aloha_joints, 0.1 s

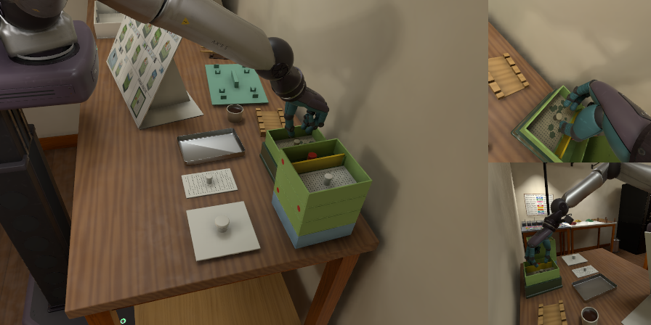R joints 66 65 55 91 -51 22 -14, 592 -204 115, 0 0 -100, 97 25 0, 28, tips 15 26 124, 23 68 125, 6 69 125, -10 40 66, -21 39 59. Torso joints 844. Base. Camera 247 -830 625, 24 70 -67, 96 -27 6
[1.150, 1.137, 0.961, 1.582, -0.891, 0.380, -0.244, 0.29, 0.015, 0.026, 0.124, 0.023, 0.068, 0.125, 0.006, 0.069, 0.125, -0.010, 0.040, 0.066, -0.021, 0.039, 0.059, 0.844, 0.000, 0.000, 0.000]

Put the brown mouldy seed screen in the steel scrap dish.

[1.144, 1.147, 0.951, 1.579, -0.895, 0.369, -0.242, 0.24, 0.015, 0.031, 0.124, 0.023, 0.064, 0.125, 0.006, 0.065, 0.125, -0.010, 0.040, 0.066, -0.021, 0.040, 0.059, 0.844, 0.000, 0.000, 0.000]
